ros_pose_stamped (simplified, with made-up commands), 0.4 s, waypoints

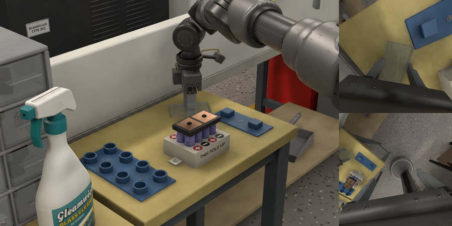R 399 -191 309, 0 0 -100, -52 -85 0, 110. L 665 53 14, 0 0 -100, -81 58 0, 60. Camera -281 972 681, 66 -59 -46, -67 -74 -2
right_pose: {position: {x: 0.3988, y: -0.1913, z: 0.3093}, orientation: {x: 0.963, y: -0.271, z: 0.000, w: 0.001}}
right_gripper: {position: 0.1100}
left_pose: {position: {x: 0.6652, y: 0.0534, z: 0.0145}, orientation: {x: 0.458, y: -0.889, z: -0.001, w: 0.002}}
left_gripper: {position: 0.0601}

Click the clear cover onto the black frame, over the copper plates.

right_pose: {position: {x: 0.3989, y: -0.1912, z: 0.3092}, orientation: {x: 0.963, y: -0.271, z: 0.000, w: 0.001}}
left_pose: {position: {x: 0.6630, y: 0.0548, z: 0.0377}, orientation: {x: 0.461, y: -0.887, z: -0.001, w: 0.002}}
left_gripper: {position: 0.0505}
